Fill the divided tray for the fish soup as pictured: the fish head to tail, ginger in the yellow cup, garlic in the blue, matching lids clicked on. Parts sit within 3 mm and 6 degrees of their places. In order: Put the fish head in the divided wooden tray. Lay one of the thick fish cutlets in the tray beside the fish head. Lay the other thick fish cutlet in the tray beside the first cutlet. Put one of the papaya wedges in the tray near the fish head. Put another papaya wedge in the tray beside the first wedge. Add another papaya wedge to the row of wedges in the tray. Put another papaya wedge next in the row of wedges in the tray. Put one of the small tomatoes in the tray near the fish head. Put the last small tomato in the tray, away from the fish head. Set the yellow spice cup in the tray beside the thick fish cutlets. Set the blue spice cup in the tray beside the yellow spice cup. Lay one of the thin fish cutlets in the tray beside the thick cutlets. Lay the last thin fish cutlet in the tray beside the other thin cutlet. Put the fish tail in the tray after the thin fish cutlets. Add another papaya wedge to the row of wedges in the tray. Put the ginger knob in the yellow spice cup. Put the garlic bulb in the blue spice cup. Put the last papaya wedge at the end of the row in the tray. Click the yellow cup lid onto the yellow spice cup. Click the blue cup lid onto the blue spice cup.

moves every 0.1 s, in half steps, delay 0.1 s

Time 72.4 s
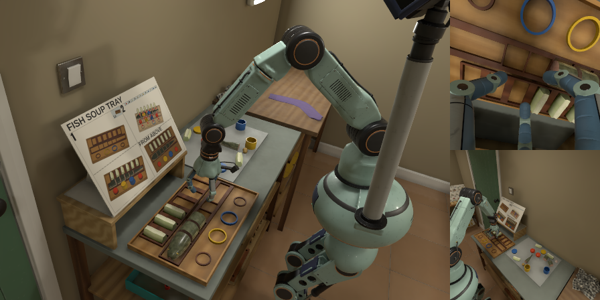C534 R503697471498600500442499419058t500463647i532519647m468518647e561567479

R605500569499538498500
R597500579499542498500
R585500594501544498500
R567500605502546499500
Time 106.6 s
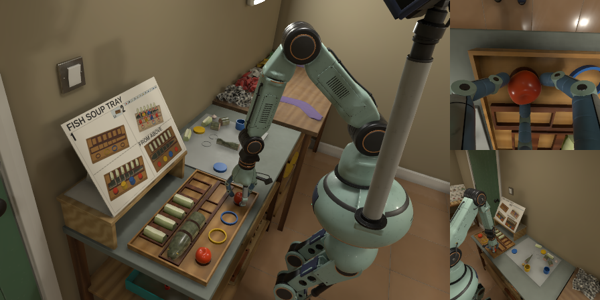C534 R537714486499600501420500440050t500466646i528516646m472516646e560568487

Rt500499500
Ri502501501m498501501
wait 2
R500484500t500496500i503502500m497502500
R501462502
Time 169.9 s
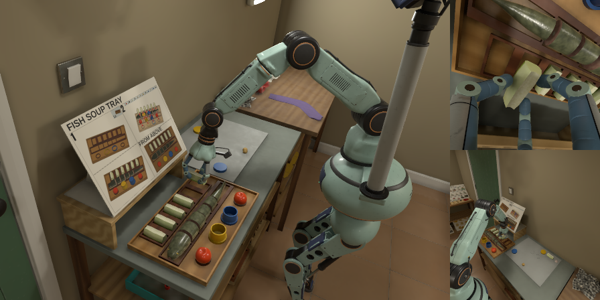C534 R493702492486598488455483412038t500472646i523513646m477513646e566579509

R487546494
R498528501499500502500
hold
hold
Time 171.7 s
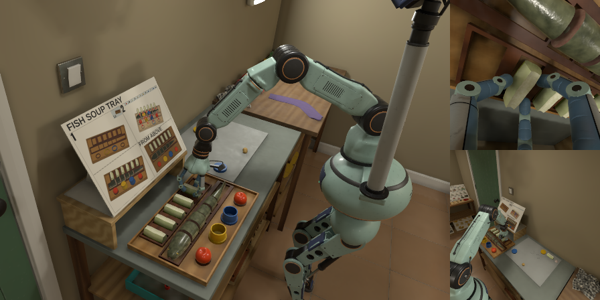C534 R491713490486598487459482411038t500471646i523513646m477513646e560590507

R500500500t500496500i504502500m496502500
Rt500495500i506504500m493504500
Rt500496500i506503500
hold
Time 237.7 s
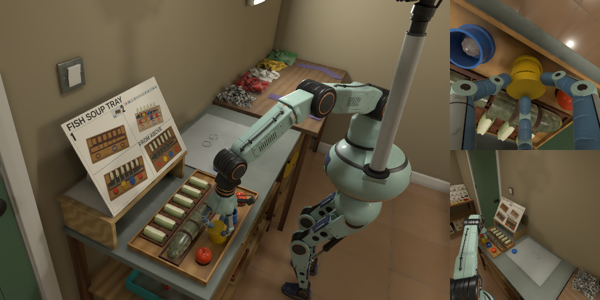C534 R516706441495600501458499409040t500469645i529516646m483510642e582609489

Ri489488496m498501501
hold
R499504504i488488495
R501504504
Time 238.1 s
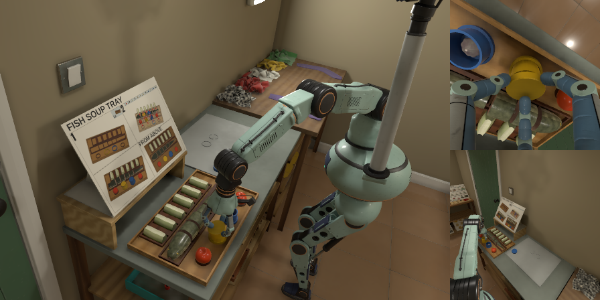C534 R516707441495600501458499409041t500469646i529516646m482510642e582609489

R501504502
R501500502
R501502502t501510497i487488495m499501501
R504502501
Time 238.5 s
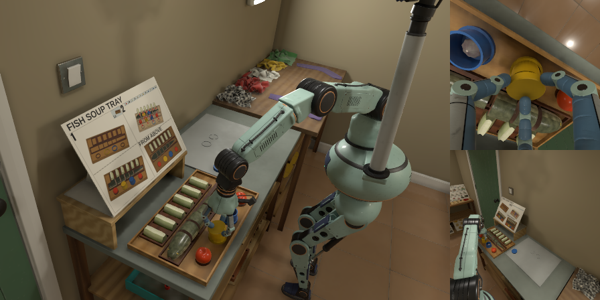C534 R516707441495600501458499409041t500469645i528516646m482511643e582608489

R504500499
R503502497
R501504498
R500506500t501509497i489488495m501502500
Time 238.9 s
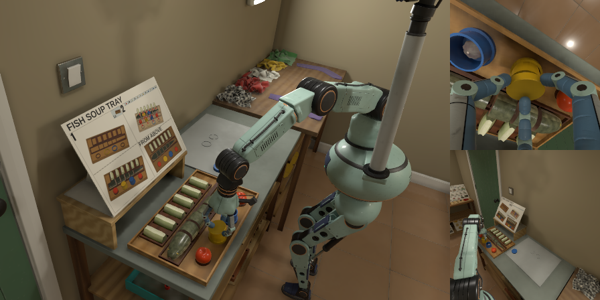C534 R517707441495600501458499409040t500469646i528517646m481511643e582608489

Ri490488495
R500506500
R501506498i488487495
R501502496
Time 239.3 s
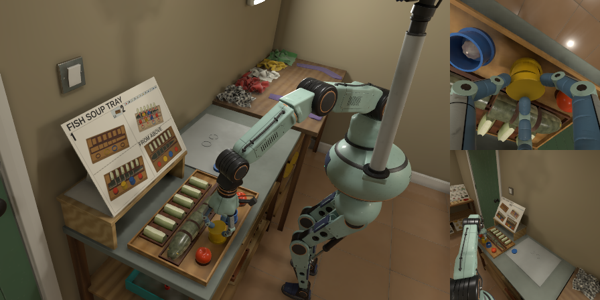C534 R517707441495600501458499409041t500469646i528517646m481510642e582608489

hold
hold
R501500496
R501502496
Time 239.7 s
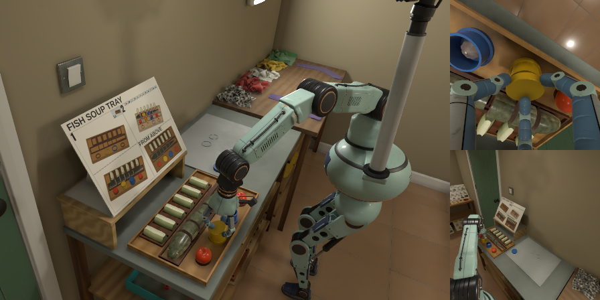C534 R517707440495600502458499409041t500469646i527517646m481511643e582608488

R500504500
R498506501t500510498m505499500
R498508501i491491497m504499500
R499506502t500509498i492492497m503500500
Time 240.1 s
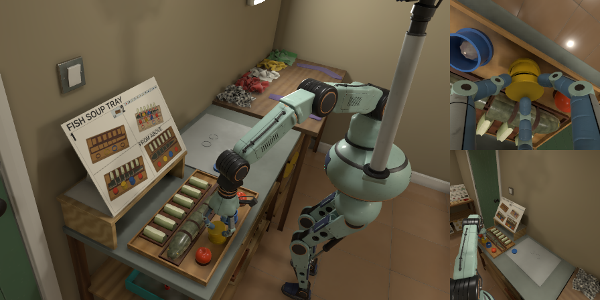C534 R517707440495600501458499409038t500470645i525514645m481511643e582609488

R498504499t500508498i493493497m501501500
R496504499t500505499i495494498m499501501
Rt500503499i497496499m497502501
Rt500503499i497498499m496502502
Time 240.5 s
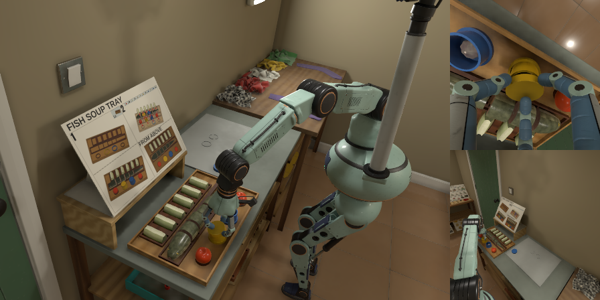C534 R517707440495600502458499409039t500470646i526514646m482512643e582609488

Rt500502499i498499499
hold
Rt500504499i496497499m499500501
R498496499t500506499i494496499m502498500
R498484499t500507498i493496498m504497498
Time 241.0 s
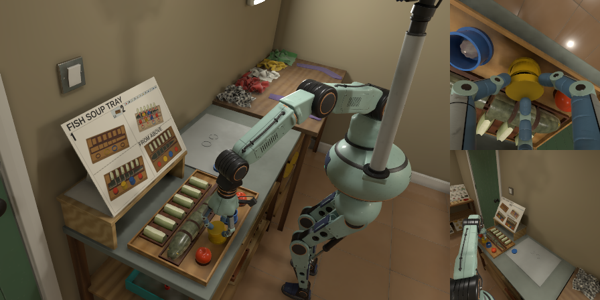C534 R517706440495600502458500409041t500469646i526515646m480513644e582609488

R496474499i494495498m501499499
R490476499t500505499i496494499m499500501
R486484498498500499500t500503499i498495499m496502502
R492494500t500495502i505503502m492504503
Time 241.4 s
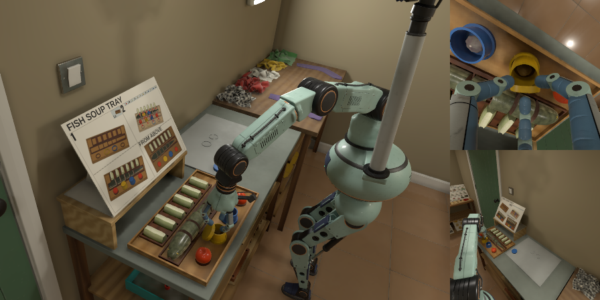C534 R515702440495600501458499409032t500475645i522511645m481511644e582608489

hold
hold
hold
hold
R500492500
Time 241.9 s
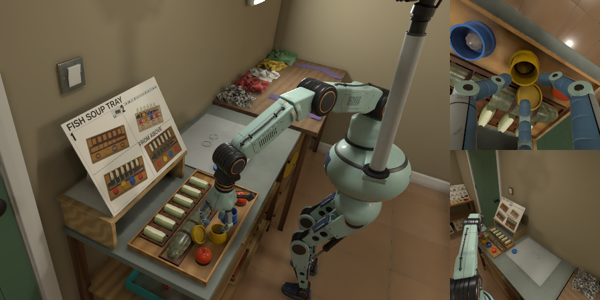C534 R515701440495600501458499409044t500470647i526515647m474515646e582608489

R500484500
R500482500
R500486500
R500492500
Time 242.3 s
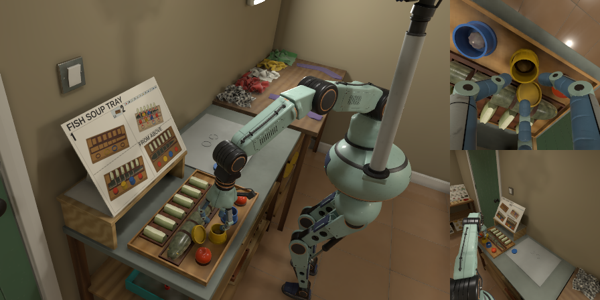C534 R515699440495600501458499409045t500470647i527515647m474515646e582606489

hold
hold
hold
B500504500
B500511500
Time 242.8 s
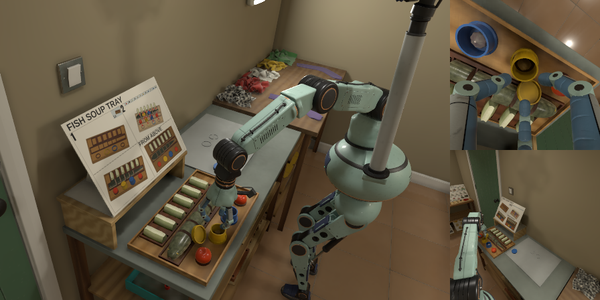C534 R515698440496600501458499409045t500470647i527515647m474515646e582606489

B500518500
B501524500
B501529500
B501532500
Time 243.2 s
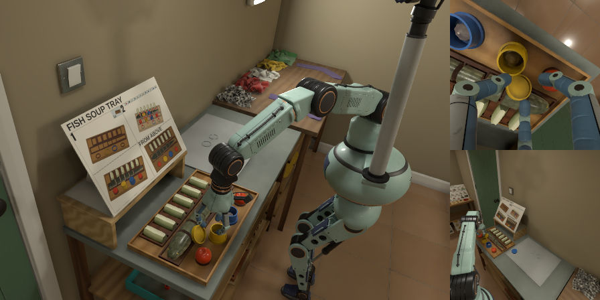C534 R511698432495600501458499409045t500470647i527515647m474515646e579606483

B500533500
B500531500
B500528500
B501523500
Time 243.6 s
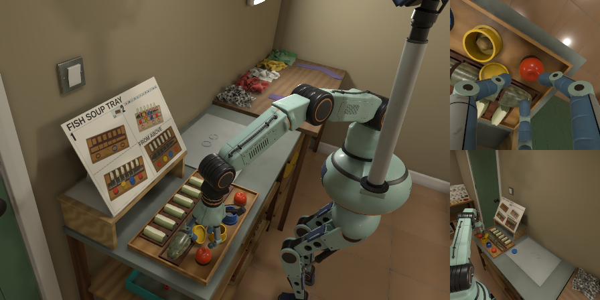C534 R506698421496600501458499409045t500470647i527515647m474515646e574606470

B501517500
B500510500
hold
hold
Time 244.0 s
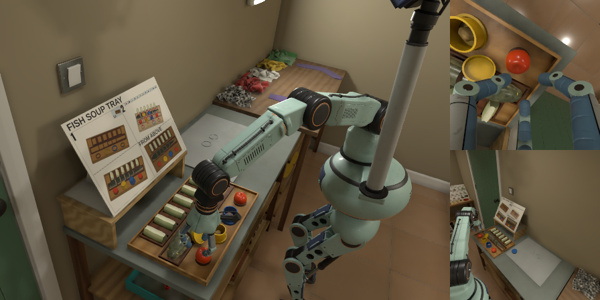C534 R502698413496600501458499409045t500470647i527515647m474515646e570606463

hold
hold
hold
hold
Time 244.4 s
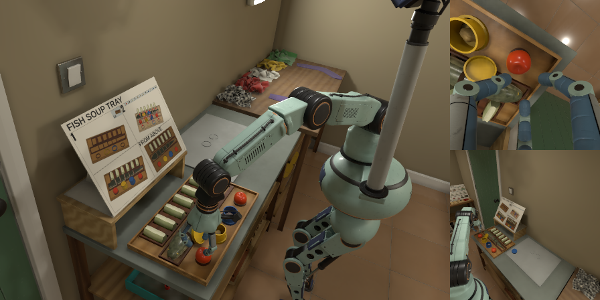C534 R503698414496600501458499409045t500470647i527515647m474515646e570606463

hold
R499494502500510500500t500496500i503502500m497502500
R499486504500524500500t500485500i513508500m486508500
R498482512498540499500t500482500i515510500m484509500
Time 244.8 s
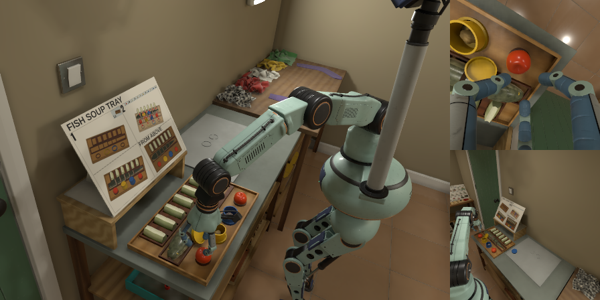C534 R503697414495600501453499412048t500468647i528515647m473516646e570606463

R496482520498554499500i513508500
R493486523499562498500m493504500
R494492525499568498500
R494496525498568499500
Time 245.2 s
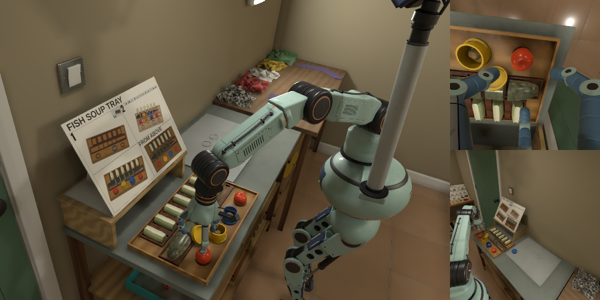C534 R502694418497600501421498439081t500451647i542524647m458524646e570602465

R494496525498568499500
R495496524498568499500
R496498522498568499500
R494498521498568501500
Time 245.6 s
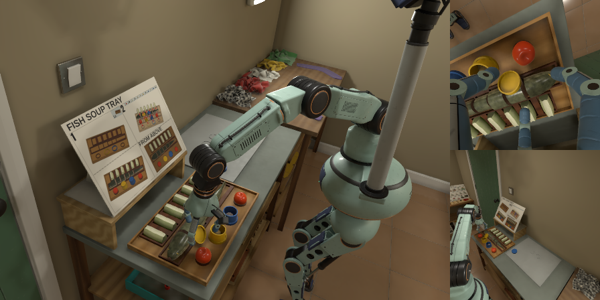C534 R501693423498600501401498487082t500451647i542525647m458524646e569600468

R494500521498568501500
R496500522498568501500
R498502522499568502500
R496502522499570502500
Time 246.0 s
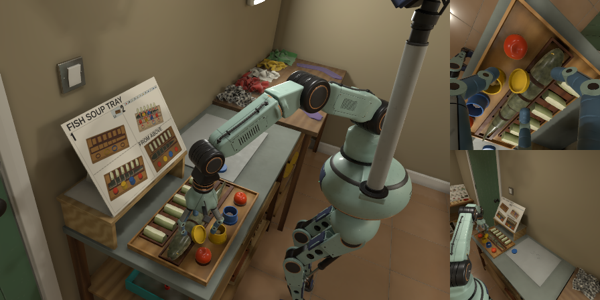C534 R499693428497600500407497538082t500451647i542525647m458524646e568597471

R496502522498568501500
R495502524498568501500
R495506524499568502500
R495510524499570502500
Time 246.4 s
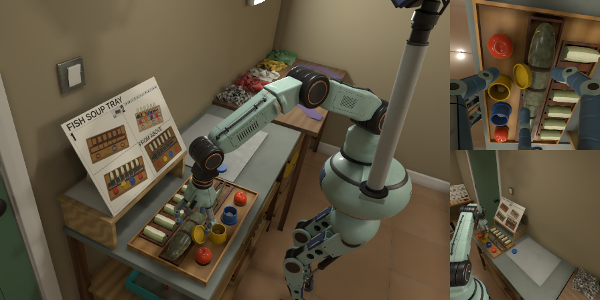C534 R498694433496600500439497579082t500451647i542525647m458524646e568595474

R495514524499568502500
R496520520499560502500
R497524512502550501500
R498524506502532501500
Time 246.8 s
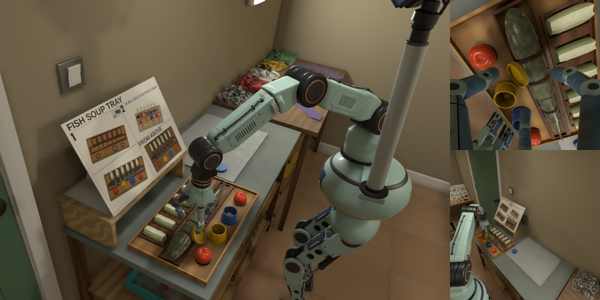C534 R497697438496600502482497598082t500451647i542525647m458524646e567595476

R499522502500516500500
hold
R500504500
hold
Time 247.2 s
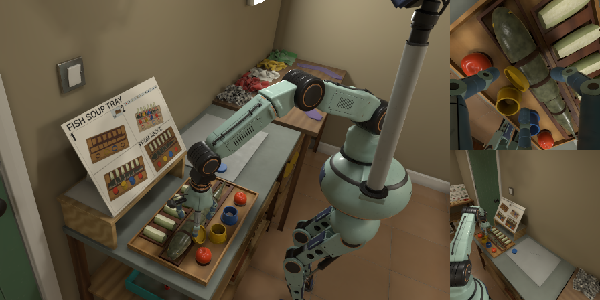C534 R497701438496600503494497600082t500451647i542525647m458524646e566598475

hold
Ri507504500
hold
Ri507504500
hold
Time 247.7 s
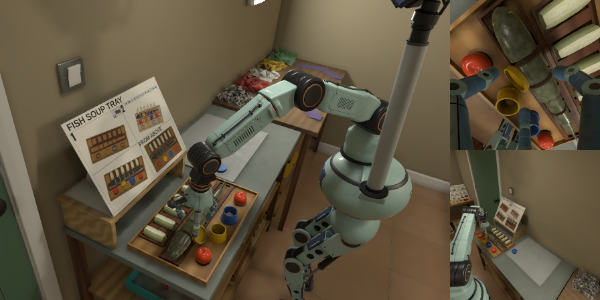C534 R497701438496600503494497600085t500451647i547527647m458524646e566598475

hold
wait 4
R499506502
R497514503499498502500
R497522503
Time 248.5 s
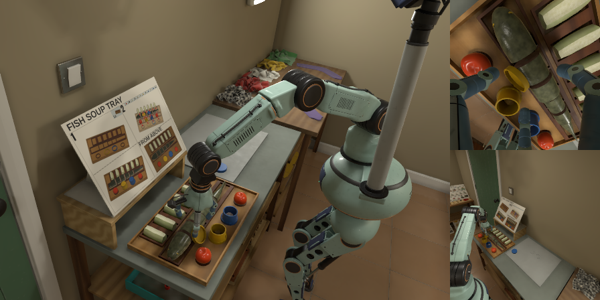C534 R497701438496600503494497600088t500451647i550529647m458524646e566598475

R498528501
R498528499
R500528500
R499524502
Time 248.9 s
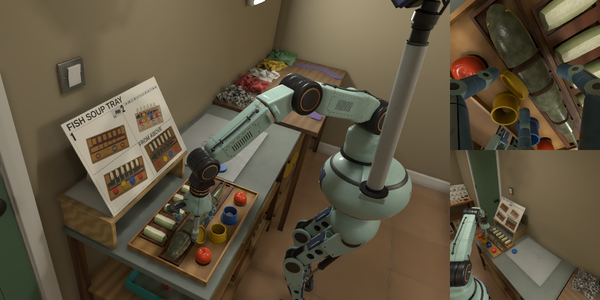C534 R497706439495600503493497600088t500451647i550529647m458524646e565601475

R499520502
R500516500
R500512500
hold
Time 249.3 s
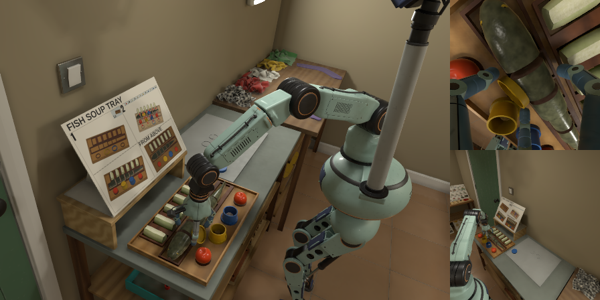C534 R497711439495600503493497600088t500451647i550529647m458524646e564604475

hold
hold
Rt500507500m505498500
hold
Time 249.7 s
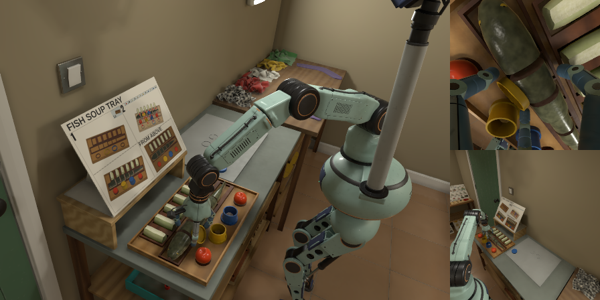C534 R497712439495600503493497600088t500451647i550529647m458524646e564605475

Rt500507500m505498500
Rt500507500m504497500
Rt500506500m504497500
Rt500506500
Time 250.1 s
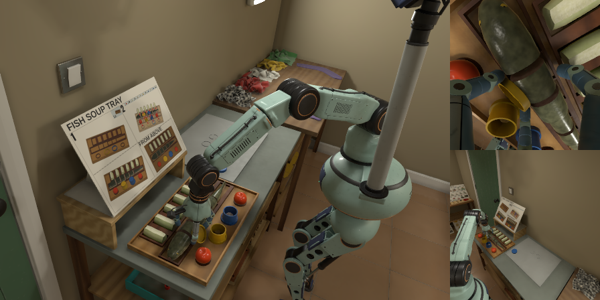C534 R497712439495600503493497600078t500460647i550529647m463522647e564605475

Rt500507500
Rt500507499m503497500
Rt500508499
Rt500509498
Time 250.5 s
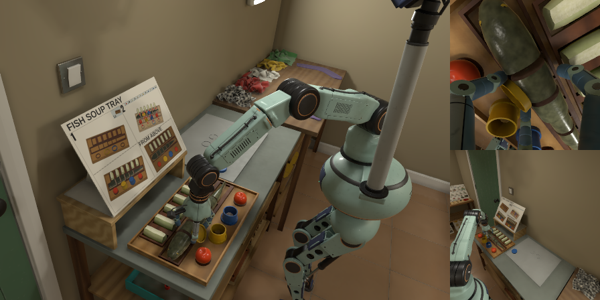C534 R497712439495600502493497600077t500463647i550529647m462523647e564605475

Rt500510498m504496500
Rt500510498
hold
hold
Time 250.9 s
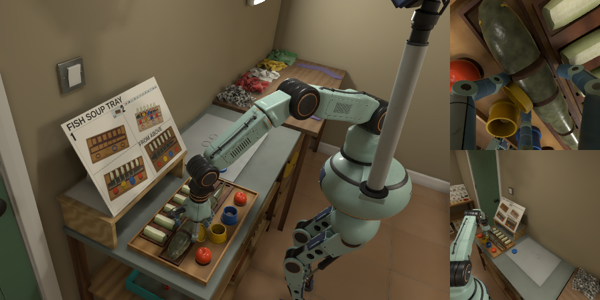C534 R497712439495600502493497600075t500468647i550529647m461525648e564605475

hold
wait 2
R500488500
R500472500
R500462500
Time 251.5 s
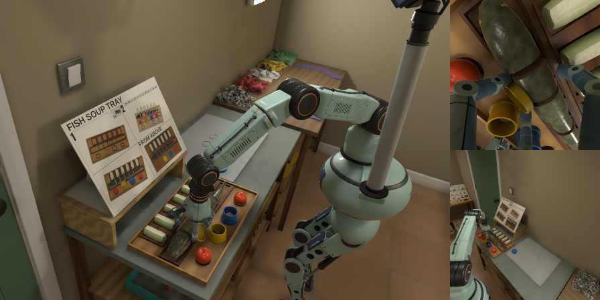C534 R497711439495600503493497600075t500469647i550529647m460526648e564604475

R502460501
R502460501
R499460502
R501462504499494504500
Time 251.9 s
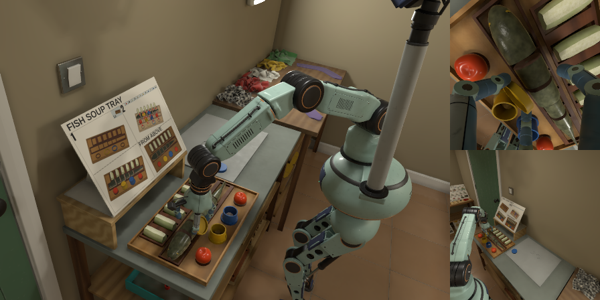C534 R497704439495600502493497600075t500469647i550529647m460526648e566598476

R503466511497488510500
R501476523494486513500
R502486534494486513500
R503494540495488511500
